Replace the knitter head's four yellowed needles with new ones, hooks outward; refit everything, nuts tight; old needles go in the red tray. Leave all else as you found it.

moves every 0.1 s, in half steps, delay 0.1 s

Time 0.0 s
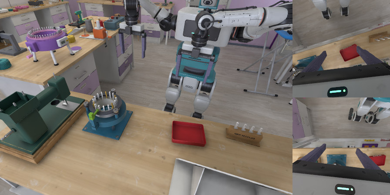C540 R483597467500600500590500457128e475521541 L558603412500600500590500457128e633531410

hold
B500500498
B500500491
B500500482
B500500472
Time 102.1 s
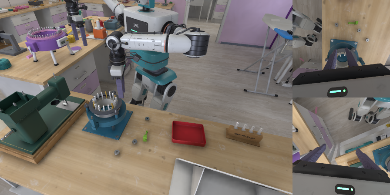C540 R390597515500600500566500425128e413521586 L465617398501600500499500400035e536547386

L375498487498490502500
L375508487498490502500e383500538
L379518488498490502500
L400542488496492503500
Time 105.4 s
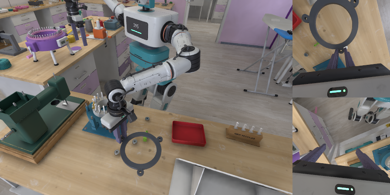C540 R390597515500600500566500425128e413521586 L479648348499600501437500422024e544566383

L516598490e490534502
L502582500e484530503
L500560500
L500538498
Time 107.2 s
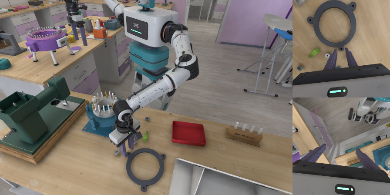C540 R390597515500600500566500425128e413521586 L481659347500600500435500424035e544569383

L476410552e515452501
L471416567
L468418572
L467416570502498500500
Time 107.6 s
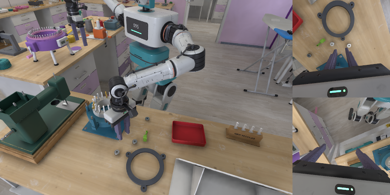C540 R390597515500600500566500425128e413521586 L475639360500600499435499424020e546559383

L467420576
L464428581
L459444588502498500500e466470505
L459466590e462474506
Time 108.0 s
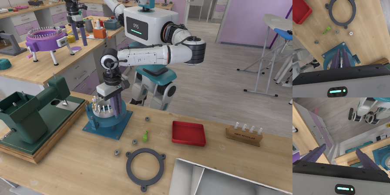C540 R390597515500600500566500425128e413521586 L467622377499600499436499423009e542553384

L469502570e470488504
L480536543e478508501
L492546520502500500500
L497540507
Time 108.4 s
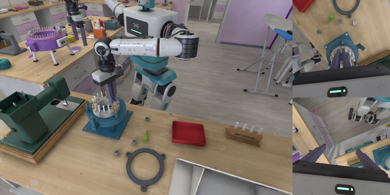C540 R390597515500600500566500425128e413521586 L461624390500600500437500423009e536553385

L500530500
L500522500500500500491
hold
L500502500
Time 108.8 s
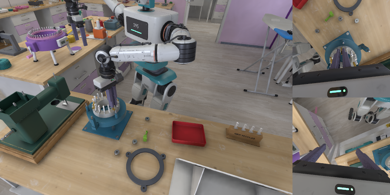C540 R390597515500600500566500425128e413521586 L461630390500600500437500423009e536555384

hold
hold
hold
hold
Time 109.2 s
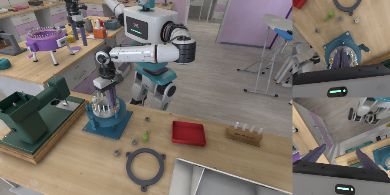C540 R390597515500600500566500425128e413521586 L461630390500600500437500423004e536555384

hold
L500490500
L500478500
L500456500
L500434500
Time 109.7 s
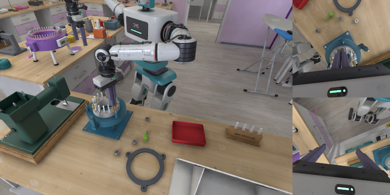C540 R390597515500600500566500425128e413521586 L461627390500600500437500423004e536554384

L504412499
L514400499500498500500e514460507
L551420498500494500500e546466505
L587450496500488500500
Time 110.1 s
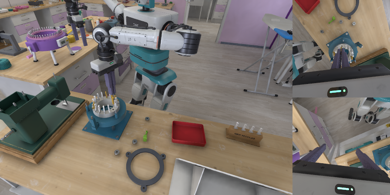C540 R389597515500600500566500425128e413521586 L466606390500600499438499421004e541546386

L609478494502486500500
L617496492502486498500
L619508492502484498500
L618514490502484498500
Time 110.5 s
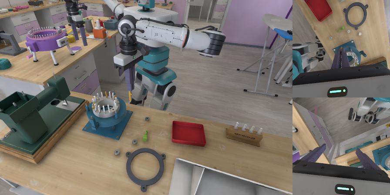C540 R390597515500600500566500425128e413521586 L491604388499600500448499415004e566551387

L618518486502484498500
L617524484502484498500
L616530480500484498500
L614534477500484498500
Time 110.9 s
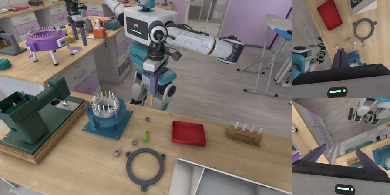C540 R390597515500600500566500425128e413521586 L513607385499600500457500410004e583559393

L609538473500484498500
L608542470500484498500e567552566
L605546466500484498500e556546564
L601548463500484498500
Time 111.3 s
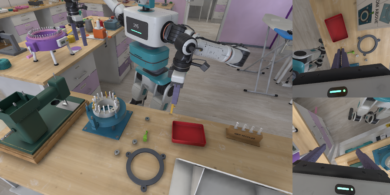C540 R390597515500600500566500425128e413521586 L540617378499600500470500405004e605573411

L600550461500486498500e541512559
L598552459500486498500e536496554
L596554460498486498500
L586556464498488498500
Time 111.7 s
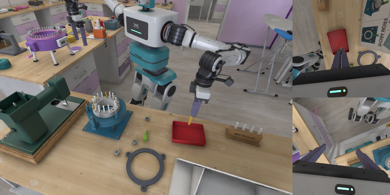C540 R390597515500600500566500425128e413521586 L560628370499600501479501402004e611574421

L558560474498492498500
L530560486
L511546494
L502528500
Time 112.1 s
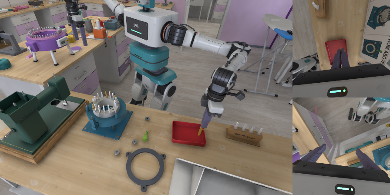C540 R390597515500600500566500425128e413521586 L571641365500600500484500401004e615574427

L500514500500498500500e500506502
Le500508502
hold
hold
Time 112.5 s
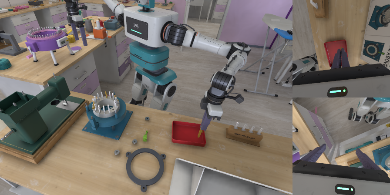C540 R390597515500600500566500425128e413521586 L571643366500600500485500401004e615575427

hold
hold
L498500500
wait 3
L498510498500500500509
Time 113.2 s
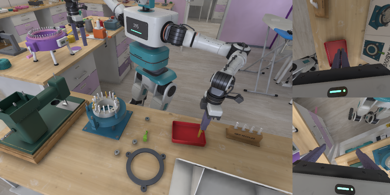C540 R390597515500600500566500425128e413521586 L571643366500600500485500401004e614575427

L498522498
L496534499
L490542500
L474532503
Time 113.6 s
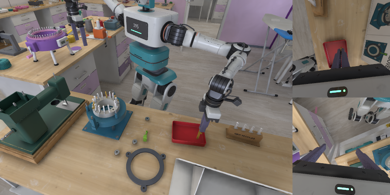C540 R390597515500600500566500425128e413521586 L570647365500600500485500401004e614574426

L460520506
L455522509500502500509
L457528507e487502478
L460530506
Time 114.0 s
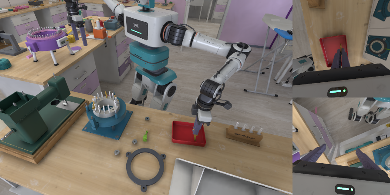C540 R390597515500600500566500425128e413521586 L561654367500600500484500401005e611574420

L462534506
L469542506
L476542503
L484534501
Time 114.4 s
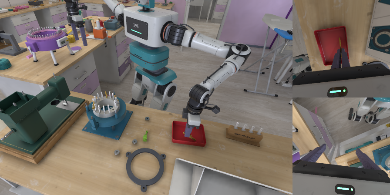C540 R390597515500600500566500425128e413521586 L554661368501600500484500401005e608572415

L492526502500500502511
L496514501
hold
L500500500498500500500
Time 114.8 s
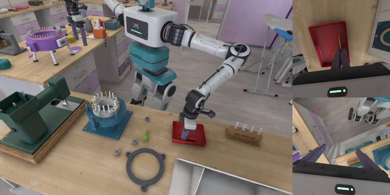C540 R390597515500600500566500425128e413521586 L552667368500600501484501401007e606571412

hold
L500498500500500500500
hold
hold
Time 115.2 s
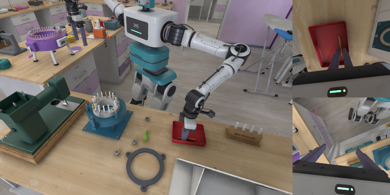C540 R390597515500600500566500425128e413521586 L552667368500600500484500401016e606571413

hold
L500490500
L500474500
L504452499
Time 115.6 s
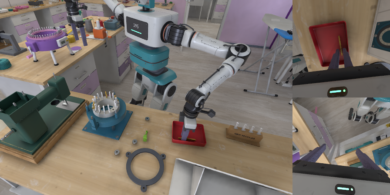C540 R390597515500600500566500425128e413521586 L552664368500600500484500401016e607572414

L515434501e518512527
L551434508500504500500e534520554
L588442512500508500500e542520575
L611454516502508500500e539514580
